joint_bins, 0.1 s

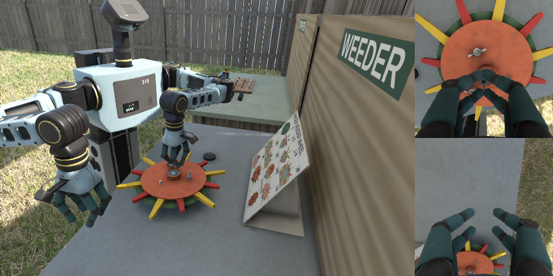R joints 88 80 -75 104 -88 102 2, 434 -408 198, 2 -1 -100, -92 -39 -1, 30, tips 19 -23 131, 19 23 131, -19 23 131, -19 -23 131. L joints 86 7 -84 98 -93 97 4, 374 -58 142, -1 1 -100, 6 -100 -1, 0, tips 18 6 130, 19 -8 131, -19 -7 130, -19 7 130. Torso joints 678. Base. Camera 898 -578 619, -53 71 -46, 79 61 3

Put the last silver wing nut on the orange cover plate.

128 128 128 128 128 128 128 67 128 128 128 128 128 128 128 128 128 128 128 128 127 117 126 118 126 126 129 0 128 128 128 128 128 128 128 128 128 128 128 128 128 128 128 128
